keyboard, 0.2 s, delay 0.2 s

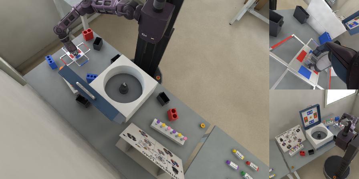R -356 1112 756, 0 100 0, 72 0 -69, 24, tips 12 20 105, 19 56 106, 5 56 106, -9 35 47, -19 35 42. Base. Camera 1932, 9 92 38, 100 -10 0

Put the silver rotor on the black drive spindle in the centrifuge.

> d23 r33 s21 e5 x15
